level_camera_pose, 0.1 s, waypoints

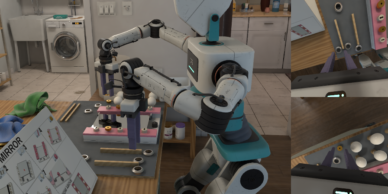R -210 586 1643, 0 100 0, 80 0 -60, 40. L -48 532 990, 0 100 0, 25 0 97, 38. Base. Camera 651, -1 35 94, 100 2 0
R447647661500600500580500440040 L488633498500600500525500597038 B500500500

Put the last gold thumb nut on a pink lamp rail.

hold
